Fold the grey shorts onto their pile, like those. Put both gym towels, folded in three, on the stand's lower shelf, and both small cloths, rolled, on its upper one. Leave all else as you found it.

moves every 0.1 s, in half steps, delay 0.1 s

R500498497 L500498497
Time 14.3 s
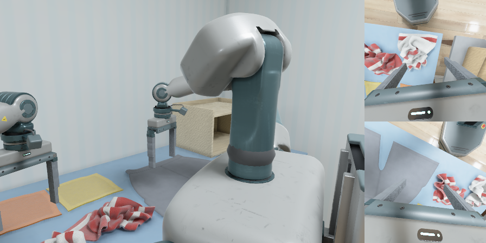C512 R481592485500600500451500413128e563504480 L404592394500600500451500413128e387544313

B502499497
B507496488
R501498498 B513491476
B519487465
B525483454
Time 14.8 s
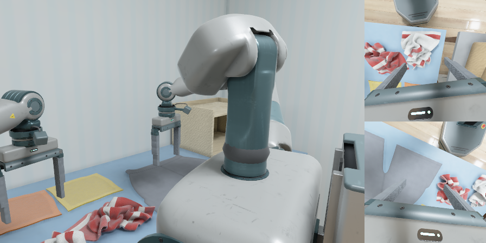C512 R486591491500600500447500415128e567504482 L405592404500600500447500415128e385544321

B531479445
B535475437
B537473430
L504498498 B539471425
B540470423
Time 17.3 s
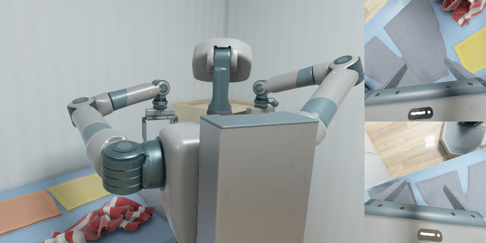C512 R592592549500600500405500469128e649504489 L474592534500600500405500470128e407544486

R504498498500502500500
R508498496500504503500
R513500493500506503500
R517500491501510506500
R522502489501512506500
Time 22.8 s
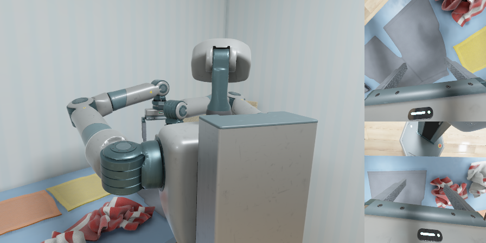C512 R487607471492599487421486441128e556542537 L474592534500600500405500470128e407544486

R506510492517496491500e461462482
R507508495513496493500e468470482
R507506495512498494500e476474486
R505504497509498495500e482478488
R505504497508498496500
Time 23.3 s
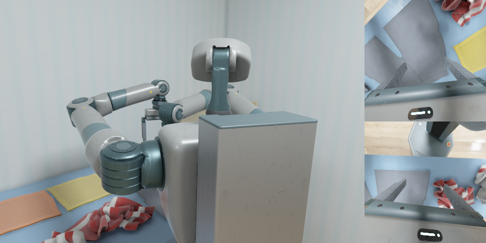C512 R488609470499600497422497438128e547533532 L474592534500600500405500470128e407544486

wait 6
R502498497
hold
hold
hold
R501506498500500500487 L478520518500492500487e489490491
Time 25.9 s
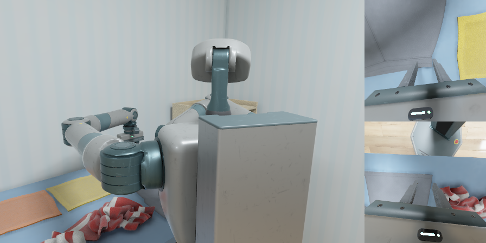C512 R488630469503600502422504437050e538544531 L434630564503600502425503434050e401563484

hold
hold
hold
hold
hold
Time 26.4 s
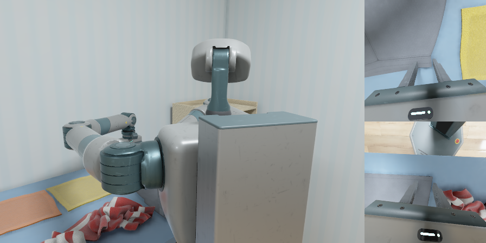C512 R488635468503600502422503437050e536548531 L432635565503600502425503434050e401566484

hold
L505494497
hold
hold
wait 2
R503512500 L502512501
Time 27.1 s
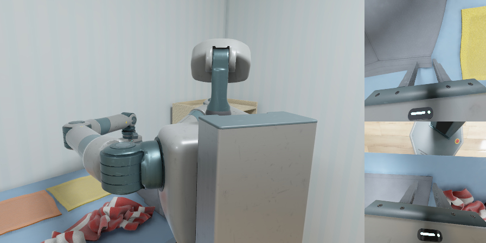C512 R488635468503600502422503437050e537548531 L433635565503600502425503434050e401565484

R503524500 L500522503
R503524500 L499524502
R501514498
hold
L501498498
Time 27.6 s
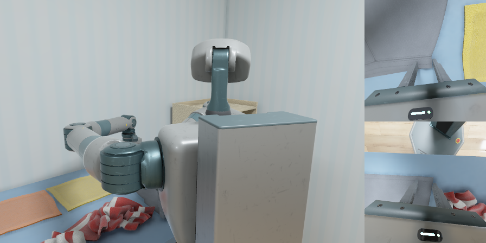C512 R488638469503600502422503437050e536550532 L432638566503600502425503434050e401567484

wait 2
R503500500
L501500498
R503502500 L501502498
R501504498 L501506498
R501504498 L502506497
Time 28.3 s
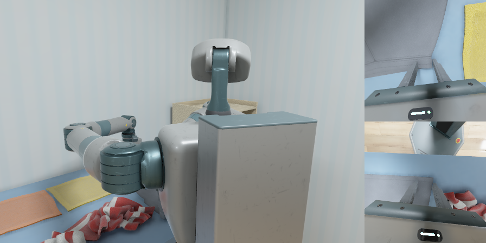C512 R488639469503600502422503437050e536551532 L432639566503600502425503434050e401567484

R501504498 L504506498
L503504500
R503504500 L503504500
R503504500
R503504500
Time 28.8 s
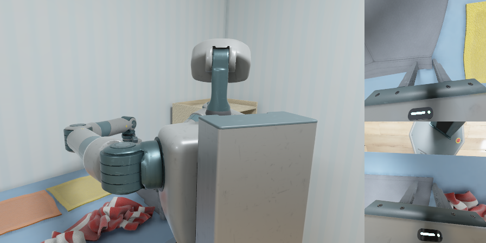C512 R488640469503600502422503437050e536552532 L432640566503600502425504434050e402568484

R503504500
hold
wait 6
R503504500501500498494 L503502500500500500494
R504502501 L504502501
R507502501500500500493 L504502501500500500493
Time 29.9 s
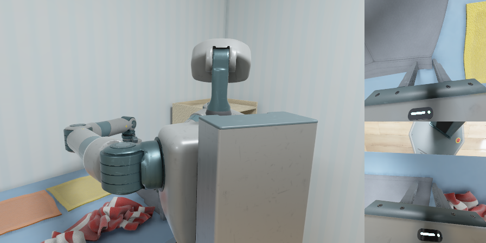C512 R488640469502600502422503437044e536552532 L432640566503600503425504434044e402568484

R509502502 L506502502
R510504503500500500494 L506502502499500502494
R509502505 L507502503
R509502505501500498494 L507502503499500502494
R509504505 L509504505
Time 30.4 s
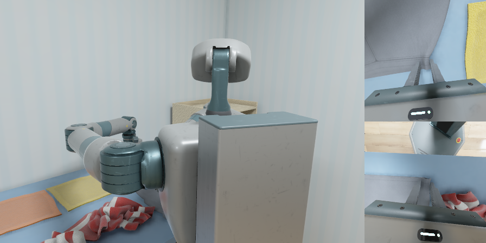C512 R489640469502600502422503437031e537552532 L433640567503600503425504433031e402568485

R507502503498502499493 L507502503500500500493
R509502505 L507502503
R507502503500500500494 L507504503500500500494
R510504503500500500500 L509504505
R510504503500500500495 L507504503499500502495
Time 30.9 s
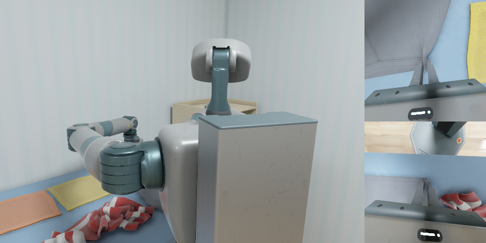C512 R490640470503600502422503437013e539552533 L434640568503600502425504433013e404568486

R510502503 L507504503
R509502505500500500494 L507504503502500501495
R509502505500500500494 L509504505502500501495
R509504505
hold
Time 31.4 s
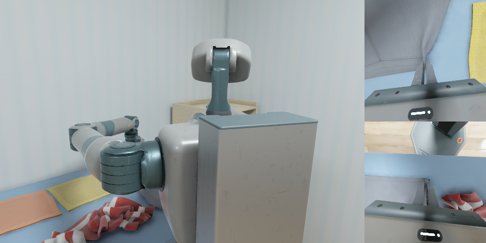C512 R491640471502600502422503437008e540552533 L435640568503600503425504433007e405568487

L504502501
R506502499
hold
R504502498
L503504500
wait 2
R510478503497500500500 L506494499499500502500
R515454507495498503500 L508484499
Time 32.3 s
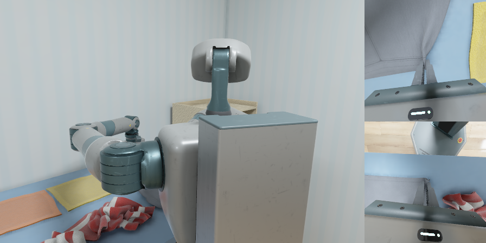C512 R491640472502600502422503437008e541552534 L436640569502600503425503433007e406568487

R521432512494498508500 L511476499498500503500
R523424513494498508500 L511470496498500503500
R527424514494498508500 L511468496498498503500
R530428517492498507500 L511470496498498503500
R535432520491496508500 L512472497495498503500
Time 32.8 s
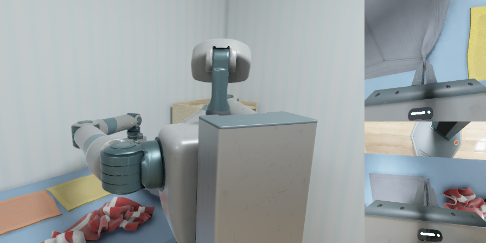C512 R495628474498600499423498436008e552544536 L437636569501600501425501433007e407566488

R540434524490496510500 L514474498493498505500
R541436525491494511500 L515476497492496507500
R542438528491494511500 L515476497494496508500
R542440528491494511500 L514476496494496508500
R543440529490494510500 L512478497494496508500
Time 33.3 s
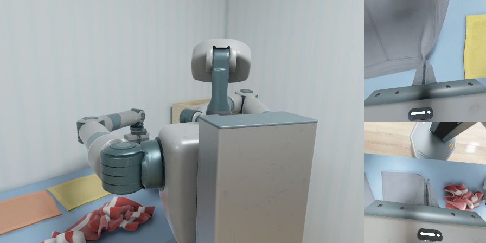C512 R503615479491599492426488434008e573539538 L440631569497600496427495432005e412562491

R544440528491494508500 L512480497494496508500
R546440529491494508500 L515480497494498508490
R543440529491496508500 L515478497495498506500
R542444528491496508500 L514478496495498506500
R529460518 L510484497496496505500
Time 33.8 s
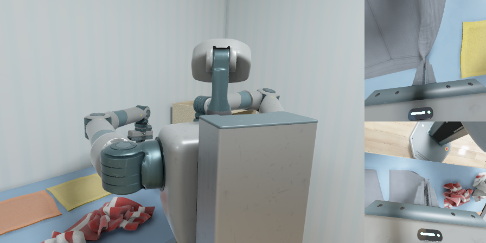C512 R512602486485598485430478432008e596538537 L443627568492599492429489431005e417559494

R517478508498498503500 L504490498498498503500
R504492501 L500496497
hold
hold
hold
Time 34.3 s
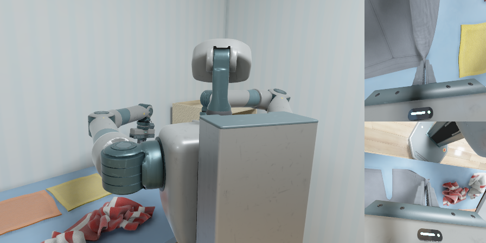C512 R515597489482597482431474432008e604538535 L444625568490599490430486430005e420558495

hold
hold
R498498496 L498500496
hold
hold
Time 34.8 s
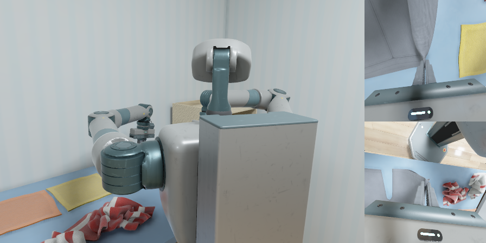C512 R515597489482597482431475432008e604538535 L444625568490599490430486430005e420558495

L498498496
hold
hold
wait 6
B503495500
B510487500
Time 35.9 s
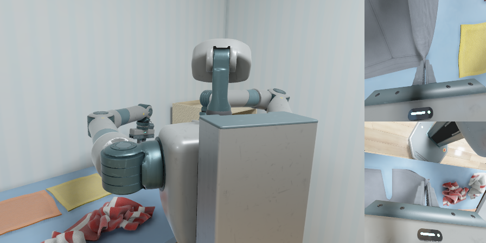C512 R515597488482597482431475432008e604538535 L443625568490599490430486430005e420558495

B518477500
B526468500
B532460500
R504500501499500502500 B536454500
B538451500
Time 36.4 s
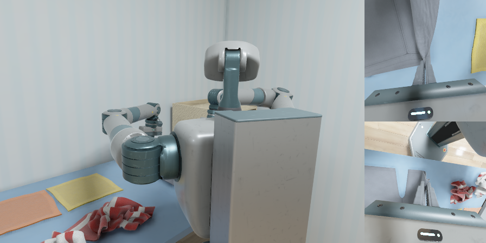C512 R526597505482597482431475432008e613538549 L455625585490599490430486430005e430558509

B539450500
B538451500
B536454500
B532459500
B527465500
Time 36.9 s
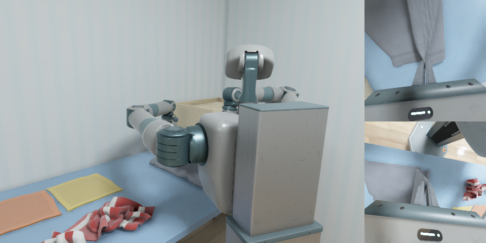C512 R546598533482597481432474432008e633538577 L474625613490599490430486430005e448558537

R497496495 B520474500
B513483500
hold
hold
hold
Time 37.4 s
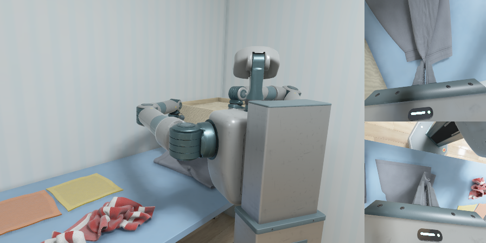C512 R553597543482597481432474432008e641538590 L481625623490599490430486430005e457558549

hold
hold
hold
hold
hold
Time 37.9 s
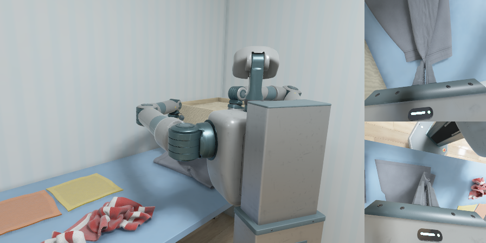C512 R553597543482597481432474432008e641538589 L481625623490599490430486430005e457558549

hold
L500498497
hold
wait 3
R517508508498500503500 L502500497
R535518520493498505500 L507502498499500502500
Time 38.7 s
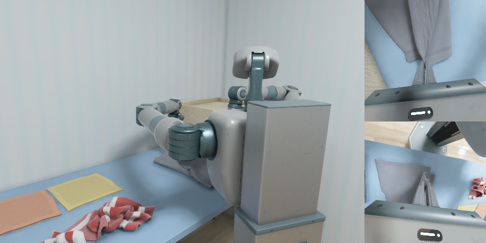C512 R552597543482597481432474432008e641538589 L481625623490599490430486430005e457558549

R550526530491498508500 L511504499498498503500
R555528534490496510500 L514504498
R553528532491496511500 L511504499498498503500
R552528531490496510500 L510504497
R552530531490498510500 L510504497498500503500
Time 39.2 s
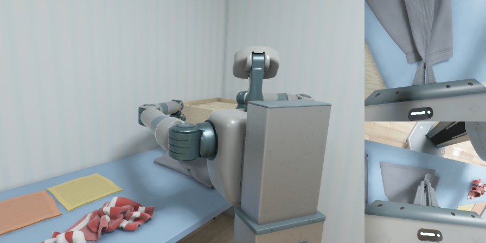C512 R562603550476594475435465432008e658548586 L483626623489599489431484430005e459559550

R552530531490498510500 L510504497
R551532533490498510500 L510506497498498503500
R549534532490496510500 L510506497498498503500
R546538529490496510500 L510508497498498503500
R543542529490496510500 L511510499498498503500
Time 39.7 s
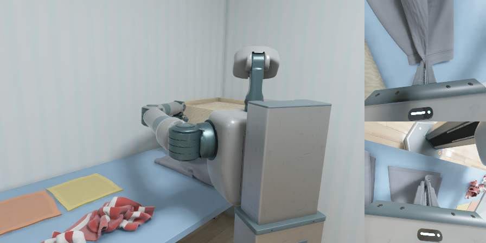C512 R572609556470590467439456434008e676559577 L485628623487598487431482429005e463559552

R540546527490496510500 L511510499498498503500
R538550526490496510500 L511512499496498505500
R534552525490498510500 L511512499496498505500
R533554523490498510500 L511514499496498505500
R531556522490496510500e524526476 L511514499498496503500
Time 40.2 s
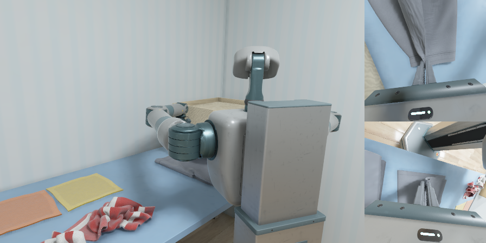C512 R581620563464584459445445437008e686567568 L488631623485598484433478429005e468561553

R531556522490496510500 L510516497498496503500
R529556521490496510500 L511514499498496503500
R529554521489498507500 L511514499496498505500
R522538515493498505500
hold
